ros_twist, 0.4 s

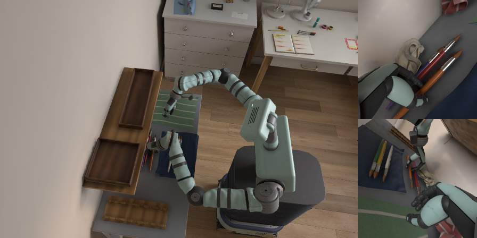R 631 -221 867, 4 5 -100, 59 81 7, 16, tips 13 25 104, 18 53 105, 4 54 106. L 689 -6 812, 0 0 -100, -100 0 0, 16, tips 12 -25 105, 18 -53 106, 4 -54 105. Base. Camera 523 629 2111, 3 -55 -83, -99 -12 4

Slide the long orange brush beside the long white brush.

right_twist: {linear: {x: 0.000, y: 0.000, z: 0.000}, angular: {x: 0.00, y: 0.00, z: 0.00}}
right_gripper: {position: 0.016}
right_thumb: {thumb_x: 0.000, thumb_y: 0.000, thumb_z: 0.000}
right_index: {index_x: 0.000, index_y: 0.000, index_z: 0.000}
right_middle: {middle_x: 0.000, middle_y: 0.000, middle_z: 0.000}
left_twist: {linear: {x: -0.001, y: 0.000, z: -0.001}, angular: {x: 0.00, y: 0.00, z: 0.00}}
left_gripper: {position: 0.006}
left_thumb: {thumb_x: 0.000, thumb_y: -0.016, thumb_z: 0.000}
left_index: {index_x: 0.000, index_y: 0.014, index_z: 0.000}
left_middle: {middle_x: -0.002, middle_y: 0.014, middle_z: -0.001}
cmd_vel: {linear: {x: 0.000, y: 0.000}, angular: {z: 0.000}}
